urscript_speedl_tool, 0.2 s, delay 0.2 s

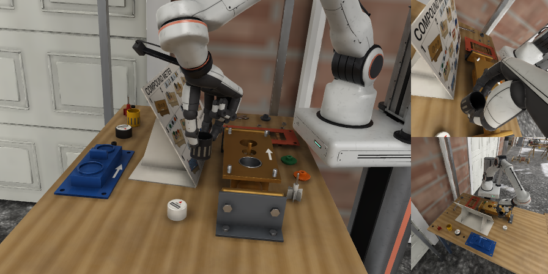R 12 336 779, -2 100 0, 53 1 85, 43, tips 22 33 176, 34 97 178, 8 97 178, -14 60 80, -31 60 72. Base. Camera 516, 2 40 92, 100 -6 0

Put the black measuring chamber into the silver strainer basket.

speedl(in_tool([-0.131, 0.157, 0.008, 0.02, -0.02, 0.39]), a=5)
rq_move(203)
set_thumb([0.000, 0.000, 0.000])
set_index([0.000, 0.000, 0.000])
set_middle([0.000, 0.000, 0.000])
set_ring([0.000, 0.000, 0.000])
set_little([0.000, 0.000, 0.000])
set_base([0.000, 0.000, 0.00])
